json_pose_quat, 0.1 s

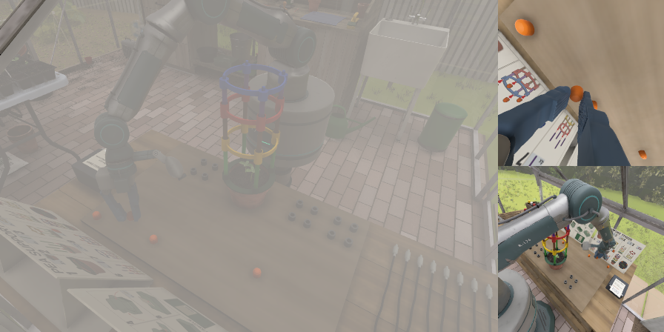R 714 12 895, 14 23 -96, -84 53 1, 19. Base. Camera 885 570 1533, -57 -49 -66, -68 73 4
{"arm": {"position": [0.714, 0.012, 0.895], "rotation": [0.115, -0.478, 0.868, 0.067], "gripper": 0.019}, "base": [0.000, 0.000, 0.000]}

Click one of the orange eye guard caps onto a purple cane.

{"arm": {"position": [0.688, -0.006, 0.937], "rotation": [0.113, -0.478, 0.869, 0.069], "gripper": 0.000}}
